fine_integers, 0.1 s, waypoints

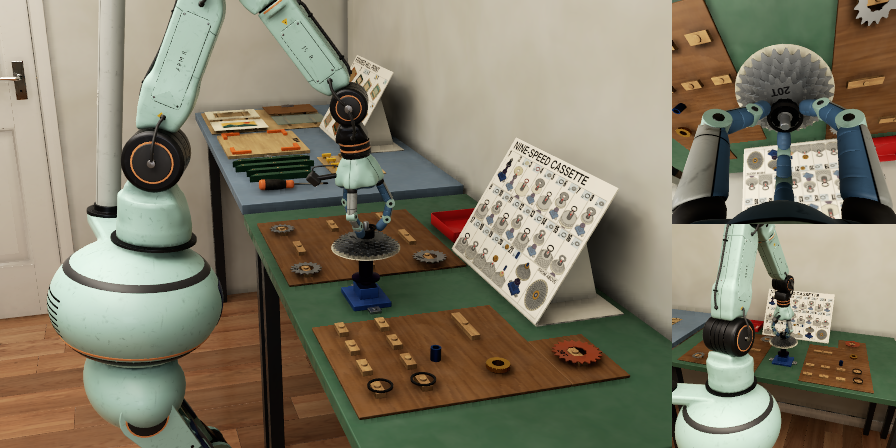R 353 -147 156, 12 -4 -99, 77 64 7, 38, tips 0 -26 147, 24 14 147, -24 14 146. Base. Camera -362 -1550 718, 40 86 -33, 91 -42 -1
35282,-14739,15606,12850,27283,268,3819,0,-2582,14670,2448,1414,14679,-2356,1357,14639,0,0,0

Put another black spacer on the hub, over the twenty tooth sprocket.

35365,-14758,15568,13364,28370,22,2331,0,-2258,14587,1884,1093,14500,-1940,1103,14523,62,17,6
